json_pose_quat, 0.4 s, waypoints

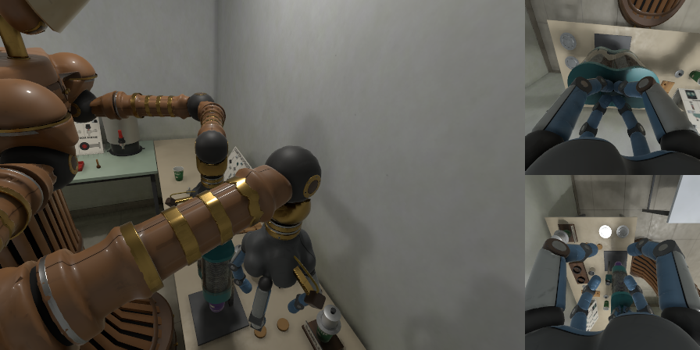R 489 -616 498, 0 0 -100, -71 71 0, 78, tips 0 -49 179, 49 0 179, 0 48 179, -49 0 179. L 447 -326 418, 1 1 -100, -76 65 0, 11, tips 0 16 177, 14 4 176, -2 -15 177, -15 -4 176. Base. Camera 312 -869 948, 40 77 -50, 91 -41 10
{"right": {"position": [0.489, -0.616, 0.498], "rotation": [0.000, -0.382, 0.924, 0.001], "gripper": 0.078, "thumb": [0.000, -0.049, 0.179], "index": [0.049, 0.000, 0.179], "middle": [0.000, 0.048, 0.179], "ring": [-0.049, 0.000, 0.179]}, "left": {"position": [0.447, -0.326, 0.418], "rotation": [0.008, -0.416, 0.910, 0.002], "gripper": 0.011, "thumb": [0.000, 0.016, 0.177], "index": [0.014, 0.004, 0.176], "middle": [-0.002, -0.015, 0.177], "ring": [-0.015, -0.004, 0.176]}, "base": [0.000, 0.000, 0.000]}

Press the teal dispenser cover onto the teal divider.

{"right": {"position": [0.490, -0.617, 0.498], "middle": [0.000, 0.049, 0.179]}, "left": {"position": [0.447, -0.327, 0.407], "rotation": [0.006, -0.416, 0.910, 0.002], "gripper": 0.000, "thumb": [-0.003, -0.003, 0.164], "index": [-0.007, -0.014, 0.162], "middle": [0.014, 0.010, 0.159], "ring": [0.006, 0.014, 0.162]}}
